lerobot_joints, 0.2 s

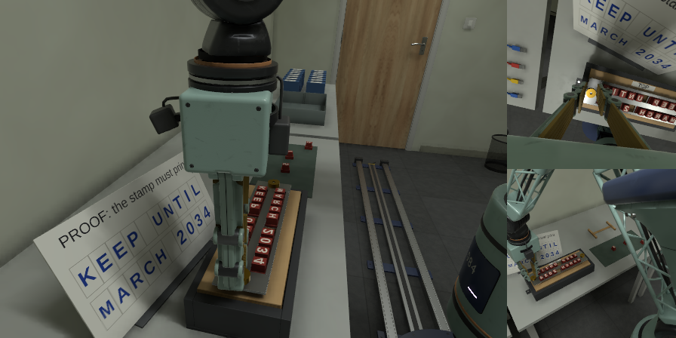R joints -28 29 118 -1 34 22, 602 304 110, 0 -1 -100, 12 -99 1, 28. Torso joints 37. Base. Camera 512 624 413, 18 -88 -43, -98 -21 3
{"j1.pos": -28.2, "j2.pos": 28.6, "j3.pos": 117.8, "j4.pos": -0.6, "j5.pos": 33.7, "j6.pos": 21.5, "grip.pos": 16, "t1.pos": 37.5, "forward.pos": 0.0, "left.pos": 0.0, "turn_left.pos": 0.0}

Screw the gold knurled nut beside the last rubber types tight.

{"j1.pos": -28.2, "j2.pos": 28.8, "j3.pos": 117.4, "j4.pos": 0.3, "j5.pos": 33.9, "j6.pos": 2.8, "grip.pos": 16, "t1.pos": 37.5, "forward.pos": 0.0, "left.pos": 0.1, "turn_left.pos": 0.0}
